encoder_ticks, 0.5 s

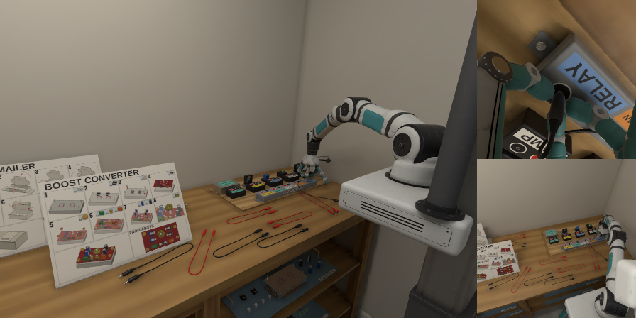R joints 30 73 49 -1 53 -109, 694 -364 47, 6 -5 -100, 17 98 -4, 18, tips 0 -17 132, 110 -36 132, 10 14 132, -10 13 132, -106 -35 135. Torso joints 814. Base. Camera -198 864 570, 76 -59 -28, -60 -80 4
2385,2881,2611,2038,2650,806,18,0,-17,132,110,-36,132,10,14,132,-10,13,132,-106,-35,135,814,0,0,2048

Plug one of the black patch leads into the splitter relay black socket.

2386,2861,2629,2038,2651,806,24,0,-19,133,113,-36,129,12,16,133,-12,18,134,-112,-37,129,814,0,0,2048
